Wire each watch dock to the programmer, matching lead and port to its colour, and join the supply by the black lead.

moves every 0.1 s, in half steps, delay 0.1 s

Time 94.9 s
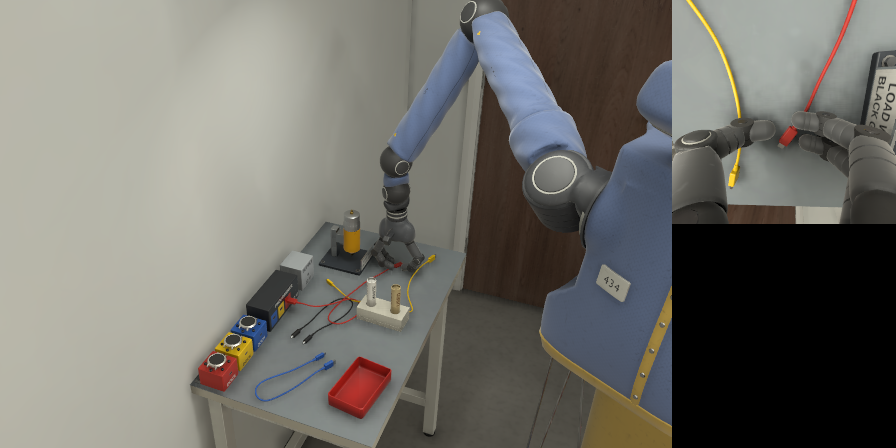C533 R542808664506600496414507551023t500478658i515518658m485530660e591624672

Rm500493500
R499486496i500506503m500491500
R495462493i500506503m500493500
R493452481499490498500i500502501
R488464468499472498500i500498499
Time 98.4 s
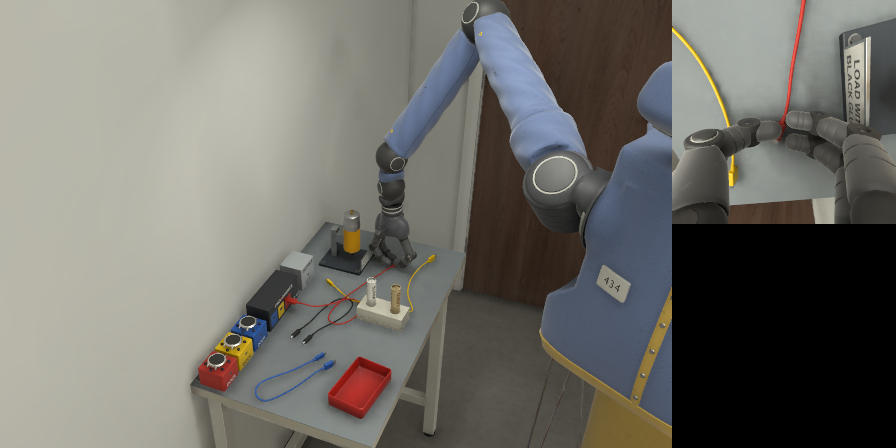C533 R539806667506600495423508563004t500485658i515511659m485513660e592625673

R496504495492500490500i500505502
R495504493490502487500
R495506491487502484500i500505501
R493510488487500484500
R492512486489498483500i500503500
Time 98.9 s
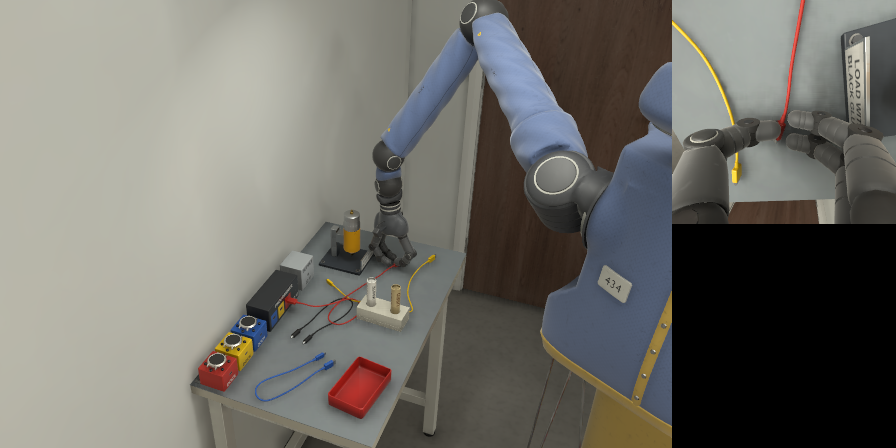C533 R540805667510599490424514564006t500485659i515514661m485513660e590625672

R493514483489498483500
R492514486
R493510488
R496502489497496493500
R498498488500496496500
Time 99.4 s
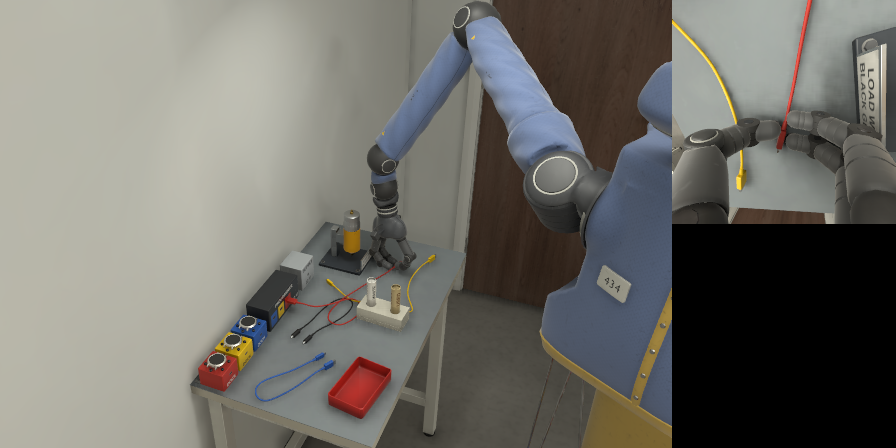C533 R540807664515598486425521563006t500485659i515512660m485513660e586628672

R499498487i500505501
R500498489499498496500
hold
hold
R502482493507500506500i500502501
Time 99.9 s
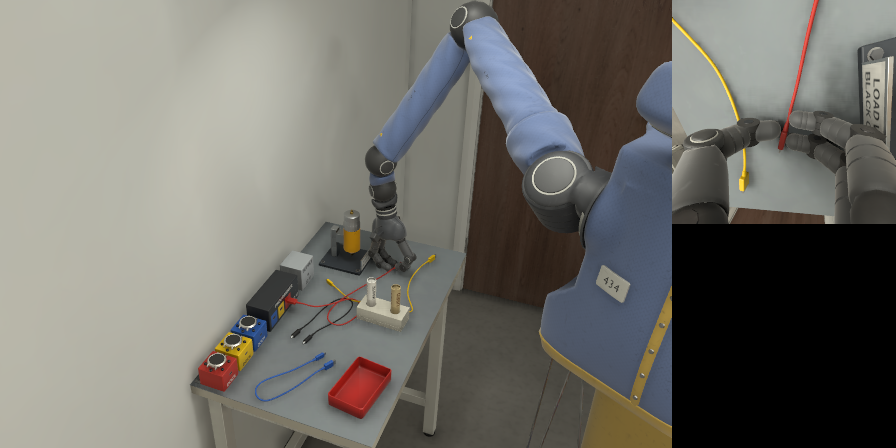C533 R540807662516598486425522562007t500484659i515515660m485514660e585627672

R503466492513498516500i500501501
R505462492516488524500i500499500
R504470488513480527500i500498499
R502480484506472526500i500497499e556490502
R501486485500466522500e551498504
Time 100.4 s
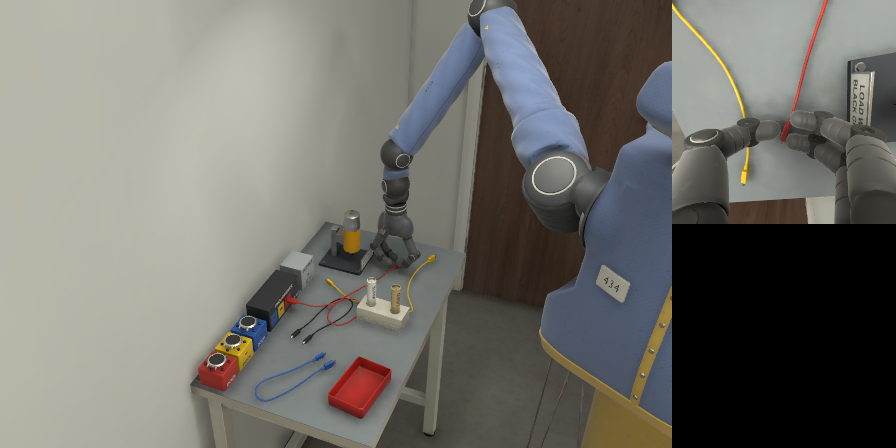C533 R540801661501600496418503557008t500484659i515516660m485514660e597620671

R501492487495466515500e531502503
R500496489494472511500e513504501
R500498489494478507500e505506502
R499496492495482504500
R500496494496490501500
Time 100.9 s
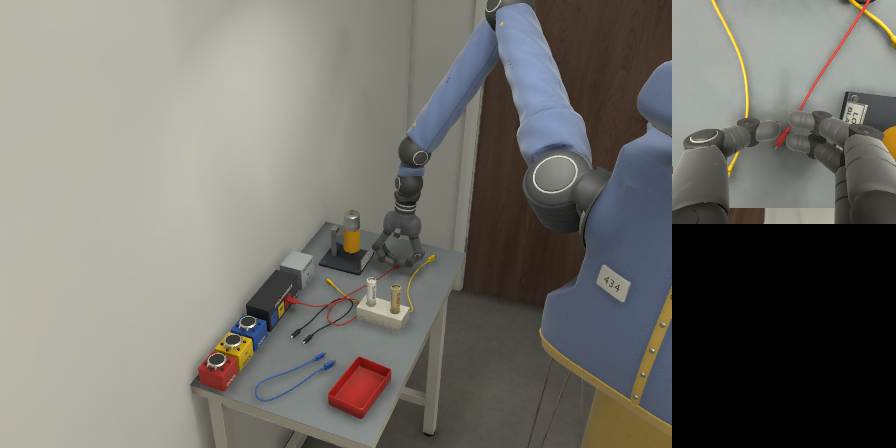C533 R540799658489599491406493534007t500484659i515514660m485514660e606618672

hold
hold
hold
R502506510500502500500
R505514519
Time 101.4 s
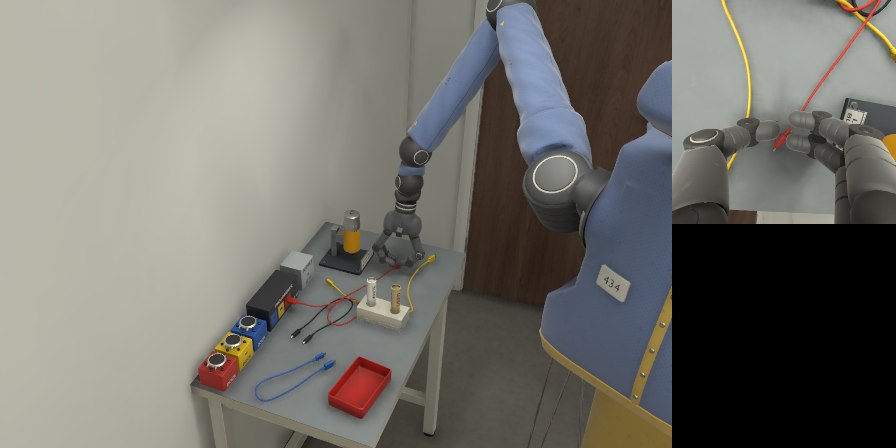C533 R540799657489599488404493529007t500484659i515514660m485514660e606618672

R507516523500504500500
R505514519
R504514509502502499500
R502514499
R503508492
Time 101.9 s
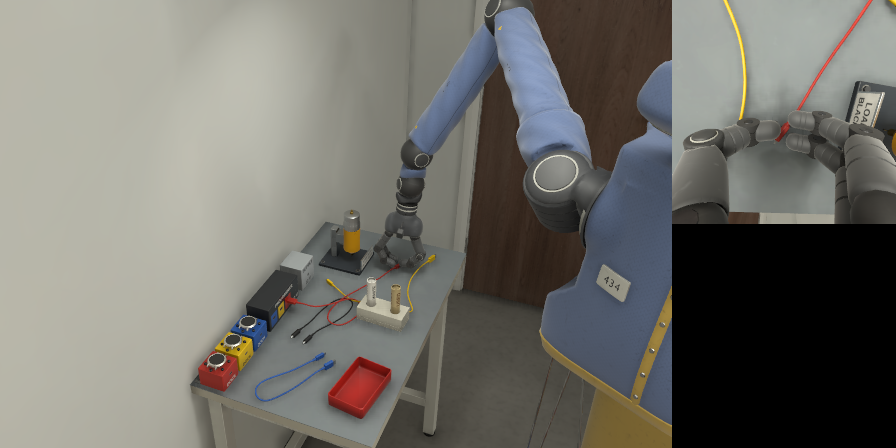C533 R541804663489599489405493531007t500484659i515514660m485514660e606621673

R508502488
R509498486
R509498486
R509498486
R508500486
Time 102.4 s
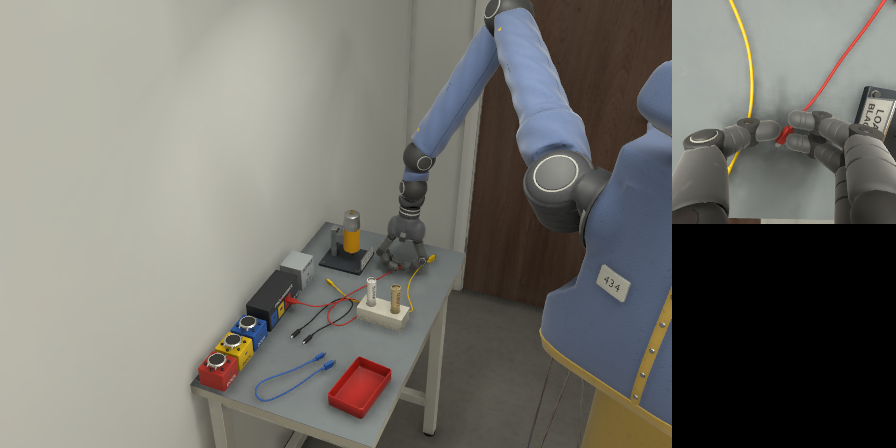C533 R544805660489599489405493531007t500484659i515514660m485514660e606622673

R508500488
R506500489
hold
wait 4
R499498496
Rm500501501
